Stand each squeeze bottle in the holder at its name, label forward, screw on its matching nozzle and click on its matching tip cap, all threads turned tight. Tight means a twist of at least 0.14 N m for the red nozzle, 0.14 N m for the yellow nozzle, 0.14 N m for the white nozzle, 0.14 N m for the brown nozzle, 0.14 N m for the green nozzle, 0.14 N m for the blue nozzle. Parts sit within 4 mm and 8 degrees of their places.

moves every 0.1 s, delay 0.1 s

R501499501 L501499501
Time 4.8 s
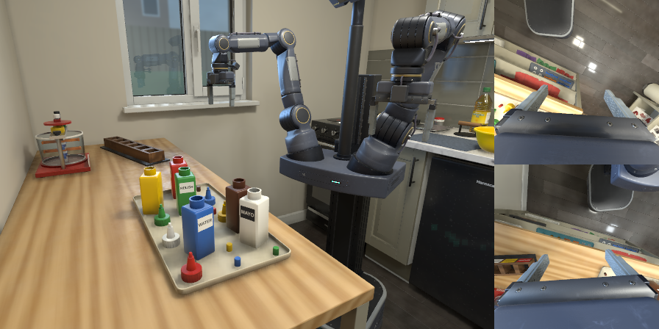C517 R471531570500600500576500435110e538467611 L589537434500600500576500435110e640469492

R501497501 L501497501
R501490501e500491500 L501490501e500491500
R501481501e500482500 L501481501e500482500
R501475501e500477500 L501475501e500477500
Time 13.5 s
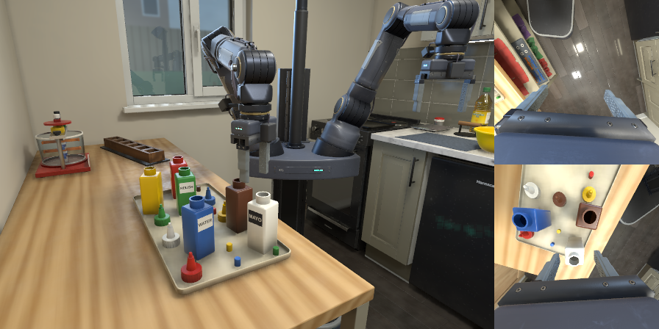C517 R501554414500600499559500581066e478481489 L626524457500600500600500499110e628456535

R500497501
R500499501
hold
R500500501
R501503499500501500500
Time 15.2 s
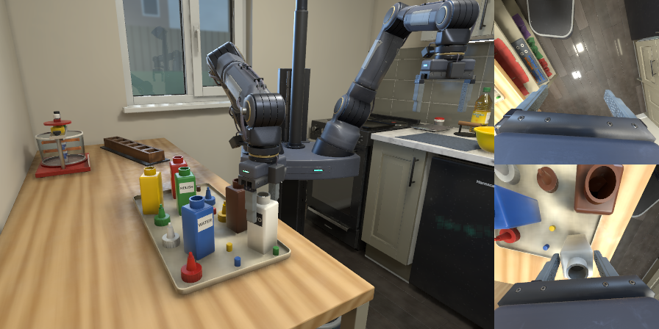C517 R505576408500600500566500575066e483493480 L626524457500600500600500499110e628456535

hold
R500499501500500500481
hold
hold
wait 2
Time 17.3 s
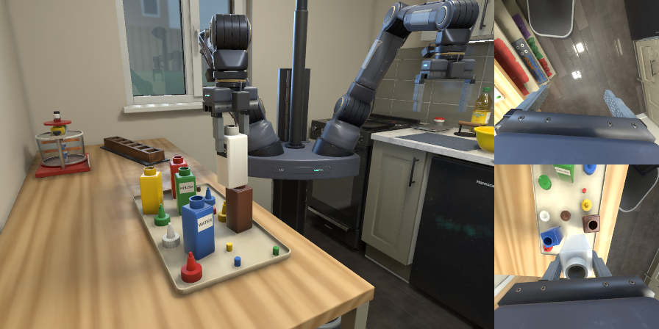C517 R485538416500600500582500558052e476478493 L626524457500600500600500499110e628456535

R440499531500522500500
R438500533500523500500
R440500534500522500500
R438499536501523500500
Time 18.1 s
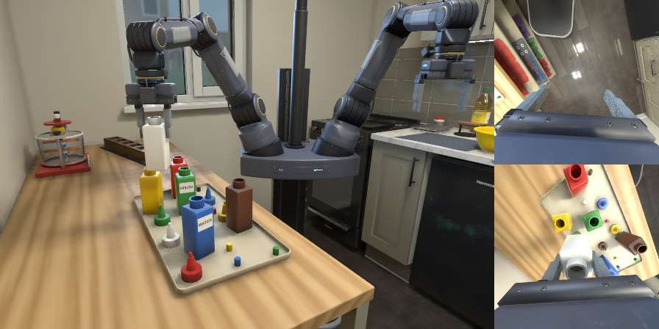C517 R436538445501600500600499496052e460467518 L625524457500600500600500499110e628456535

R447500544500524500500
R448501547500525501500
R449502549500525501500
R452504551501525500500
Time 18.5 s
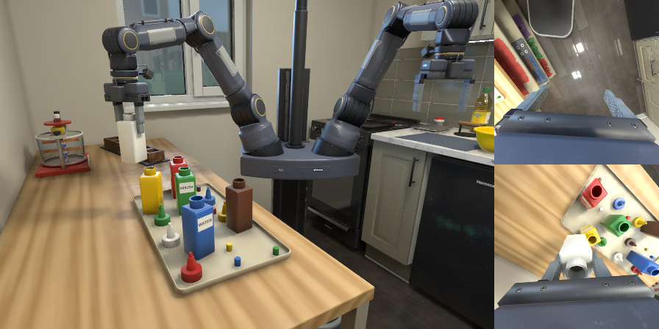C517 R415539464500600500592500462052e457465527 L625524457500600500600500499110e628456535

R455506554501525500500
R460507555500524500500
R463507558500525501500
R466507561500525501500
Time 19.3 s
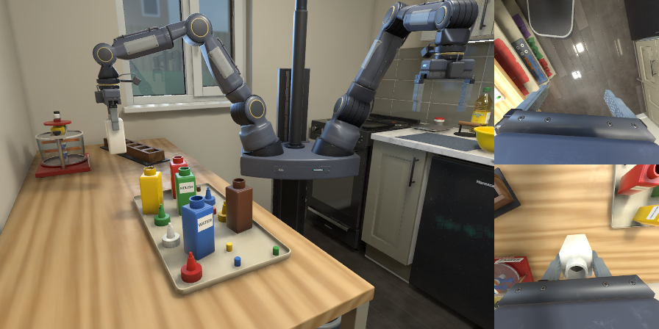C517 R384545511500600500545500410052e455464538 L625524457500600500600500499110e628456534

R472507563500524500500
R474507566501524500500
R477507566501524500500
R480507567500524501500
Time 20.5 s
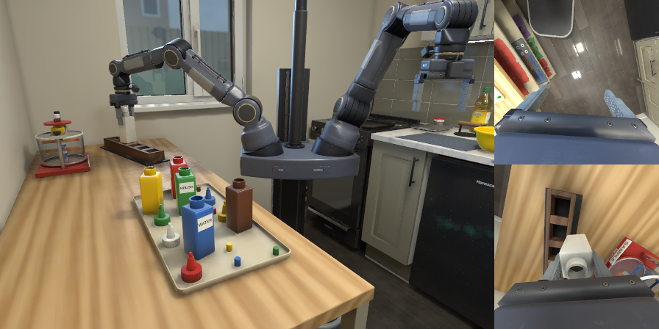C517 R364554594500600500449500414052e433482556 L625524457500600500600500499110e628456534

R495507547500515500500
R497508537500512501500
R498508523500507501500
R500507512500504500500
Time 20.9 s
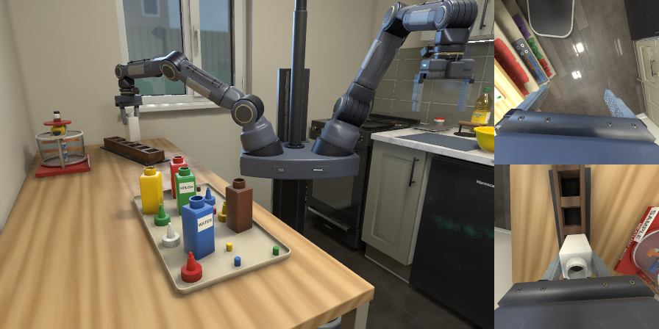C517 R362558612500600500433500426052e428493568 L625524457500600500600500499110e628456534

R500504504
hold
hold
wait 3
R502498499
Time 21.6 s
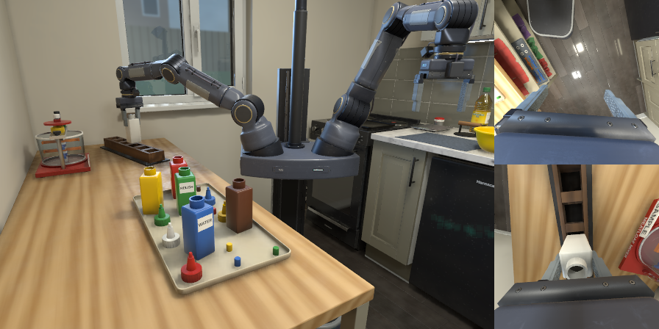C517 R362560613500600500431500427052e427496570 L625524457500600500600500499110e628456534

hold
hold
R502499500
hold
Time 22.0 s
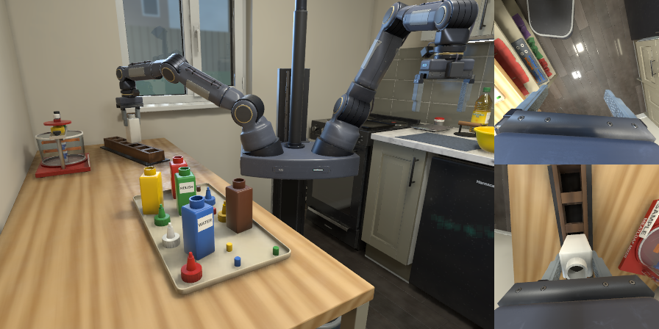C517 R362559613500600500431500427052e427495570 L625524457500600500600500499110e628456534

hold
R502503501
R502509501
R502515501
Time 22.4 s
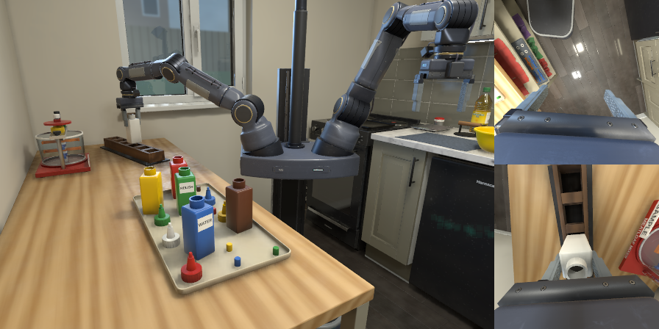C517 R362560613500600500431500427052e427495570 L625524457500600500600500499110e628456534

R501519501
R501523501
R501525500
R502521500
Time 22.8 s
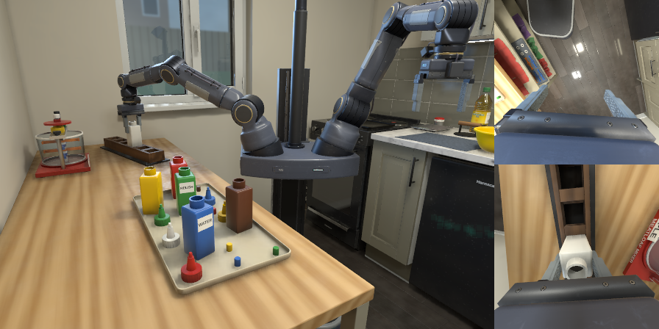C517 R362569613500600500431500427052e426497570 L625524457500600500600500499110e628456534

R502514500
R501506501
hold
hold
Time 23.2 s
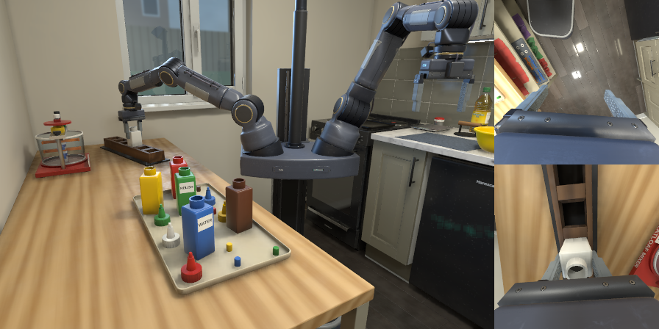C517 R363574613500600500431500427052e425499569 L625524457500600500600500499110e628456534

R501500500500500500514
hold
hold
hold
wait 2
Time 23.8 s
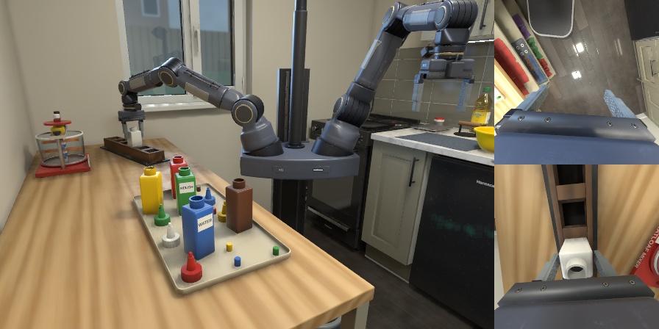C517 R363575613500600500431500427066e425499569 L625524457500600500600500499110e628456534

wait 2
R501492501
R501484501500500501500
R501470501
R502461499
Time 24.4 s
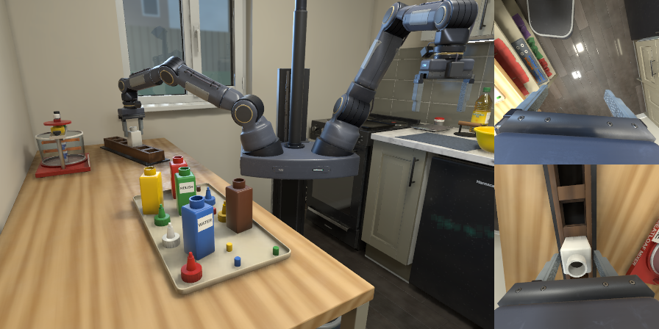C517 R363571613500600500431500427066e425498569 L625524457500600500600500499110e628456534

R502461493500501500500
R502469485500502500500
R502481468500504500500
R504491452500505500500
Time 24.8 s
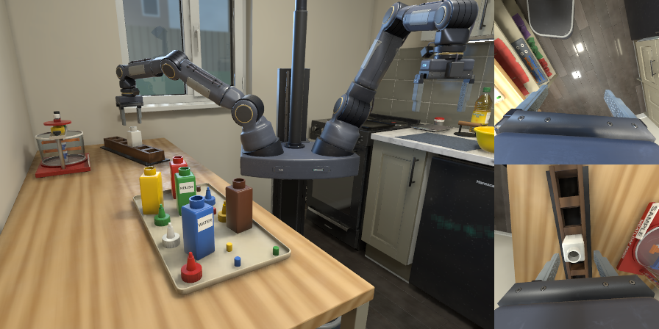C517 R363557609499600500430500429066e428492568 L625524457500600500600500499110e628456534

R505496439500507500500
R507497435500508500500
R508498431500508500500
R510498432500508499500
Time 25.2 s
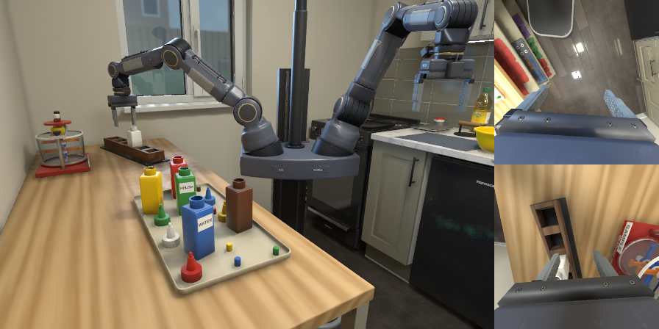C517 R364555584499600500423500436066e433482554 L625524457500600500600500499110e628456534

R513498433500508499500
R515498435500508500500
R518498433499508500500
R520498435499509500500
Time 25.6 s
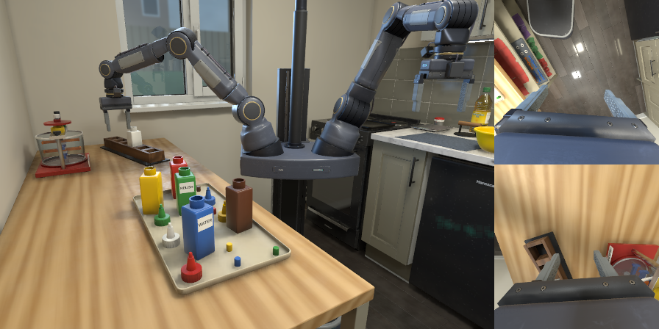C517 R369555557500600501416500445066e441474542 L625524457500600500600500499110e628456534

R522499435500509500500
R524499437500508500500
R527499437500508500500
R530499438499509500500
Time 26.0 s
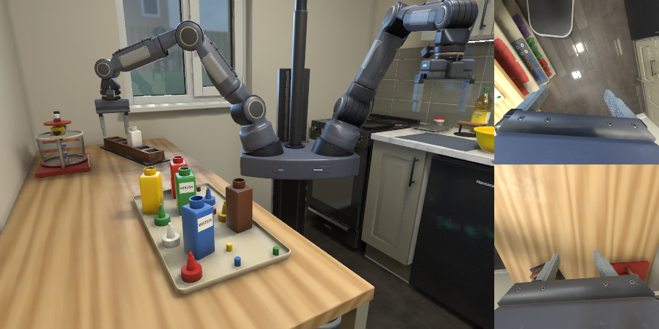C517 R376555533500600501411500454066e449468535 L625524457500600500600500499110e628456534

R532498441499509500500
R534498442500509500500
R536499444500508500500
R538499445500508500500
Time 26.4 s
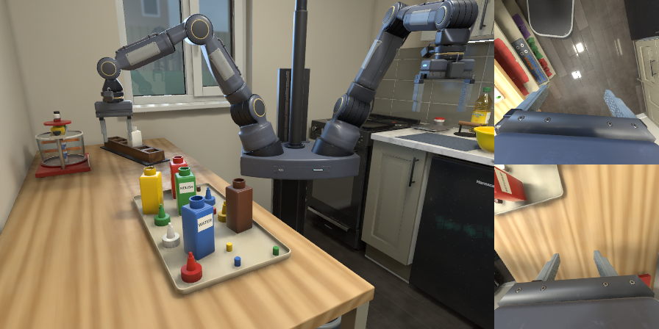C517 R390555504499600501406500467066e456465531 L625524457500600500600500499110e628456534

R541499446499509499500
R543499447499509499500
R545499448500508500500
R545499451500508500500
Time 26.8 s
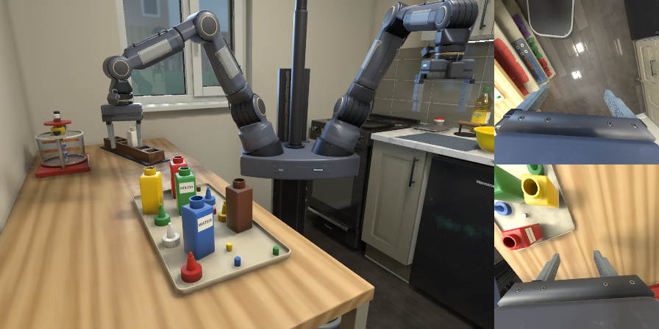C517 R406555481500600500402500479066e461463526 L625524457500600500600500499110e628456534

R544499455500508500500
R541499459499507500500
R534500466499505500500
R527503474499504500500
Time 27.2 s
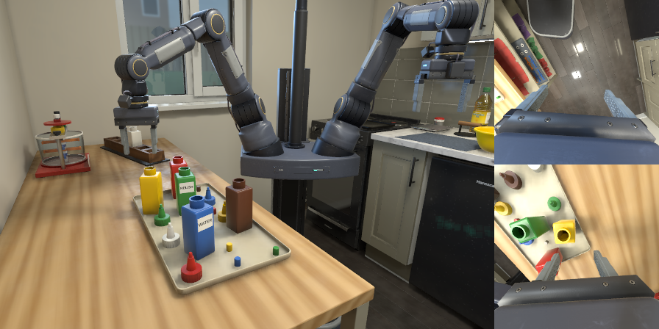C517 R423554462499600500401500489066e466463520 L625524457500600500600500499110e628456535

R516506485500503500500
R508508494
R502505499
hold
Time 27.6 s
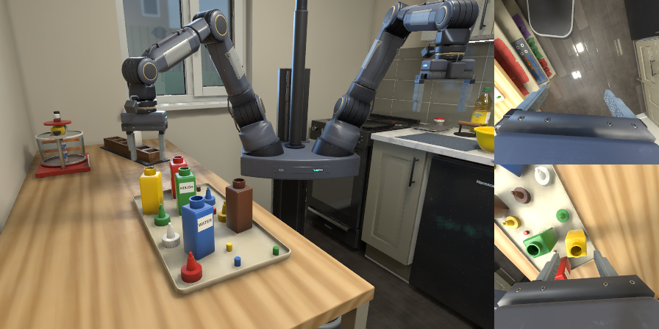C517 R429557456499600501400499492066e469464515 L626524457500600500600500499110e628456535

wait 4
R500500502
hold
hold
R500499502
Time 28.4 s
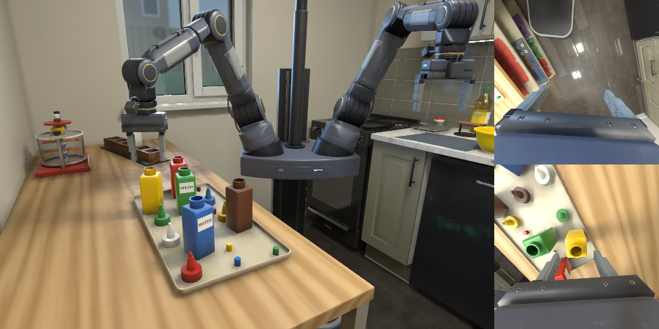C517 R429558457500600501400500492066e468465515 L626524457500600500600500499110e628456535

hold
R500500501
R500504501
R500511501500501500500
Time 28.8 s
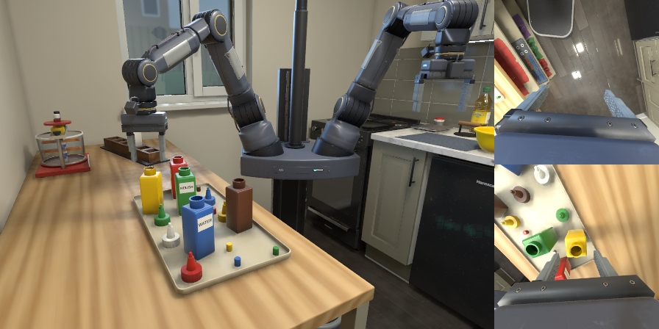C517 R428558457499600501400500492066e468464515 L626524457500600500600500499110e628456535

R501522501
R501531501
R501533501499501500500
R500529502e492510490
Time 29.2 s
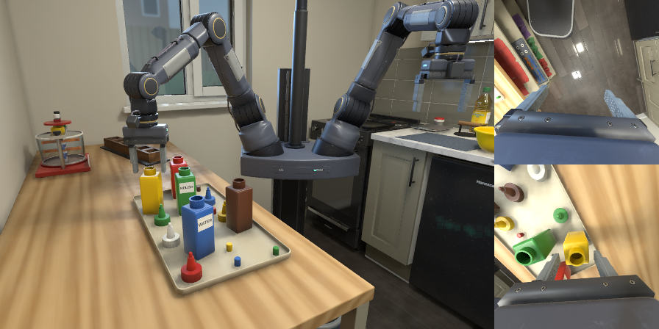C517 R429568457500600501400500493066e468467512 L626524457500600500600500499110e628456535

R500521502
R500512501500500500500
R500505501
hold
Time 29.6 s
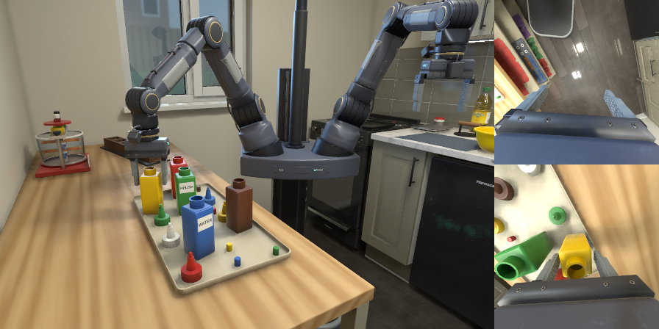C517 R429576457500600500400500494066e465470508 L625524457500600500600500499110e628456535

R500499501
hold
R501499501500500500482
hold
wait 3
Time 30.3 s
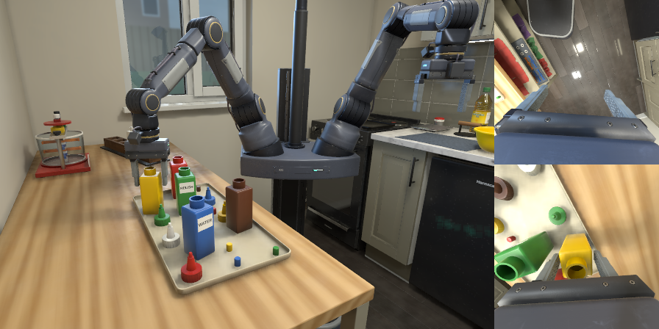C517 R429576457500600500400500494065e465470508 L626524457500600500600500499110e628456535

hold
hold
R500499501500500500495
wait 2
R500492501
R499485502
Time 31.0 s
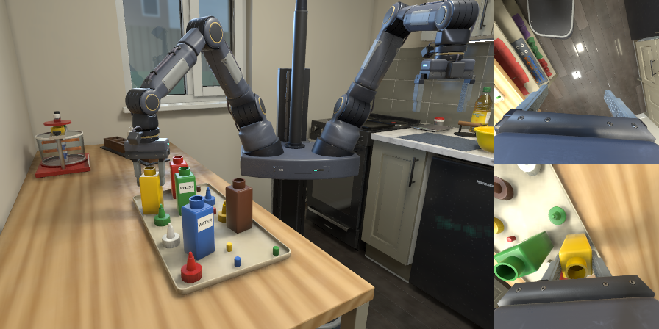C517 R429576457500600501400500494052e465470508 L625524457500600500600500499110e628456535

R494479510499502500500
R487480520499504500500
R477484536500506500500
R469491548501508500500
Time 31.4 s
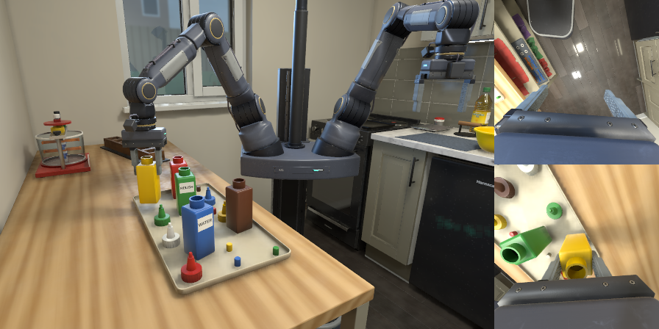C517 R425568462500600499400500497052e466467513 L626524457500600500600500499110e628456535

R463493556500510500500
R462494559500511500500
R463493562500511500500
R466494562500510500500
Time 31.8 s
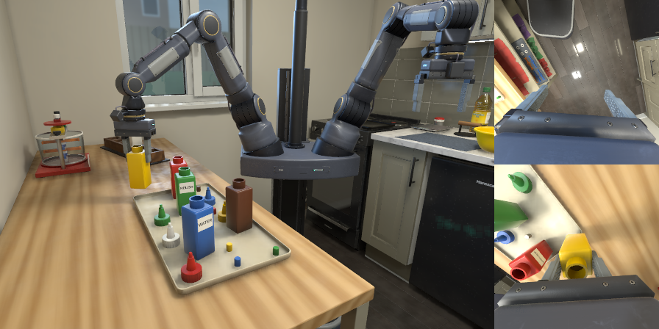C517 R411566485500600500401500511052e463463524 L625524457500600500600500499110e628456535

R467493563500511500500
R468494564500511500500
R470493565500511500500
R473494565501511500500
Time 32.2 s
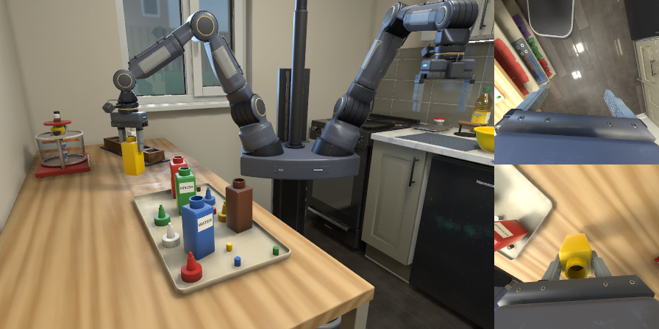C517 R398563511500600500404500526052e460462532 L625524457500600500600500499110e628456534

R475493567501511500500
R477494567500511500500
R479494568500511501500
R479494568500511501500
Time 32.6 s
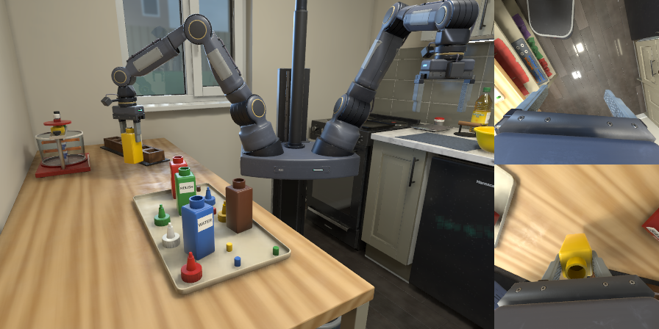C517 R388561538501600500409501542052e456463536 L625524457500600500600500499110e628456534

R481493565500510500500
R483494565501510500500
R487494567501510500500
R490494568500510500500
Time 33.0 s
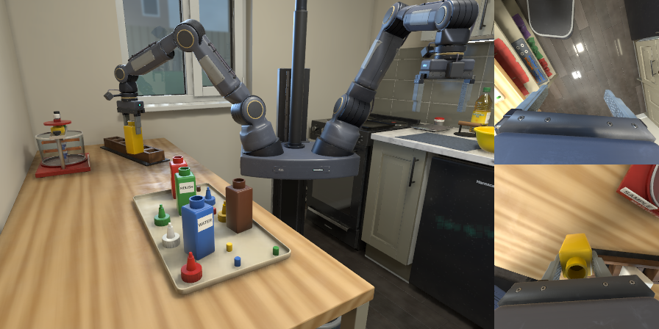C517 R381559565500600500416500554052e448468538 L625524457500600500600500499110e628456534

R492495566500510501500
R493496561500509501500
R495497551500508500500
R496500540500506500500
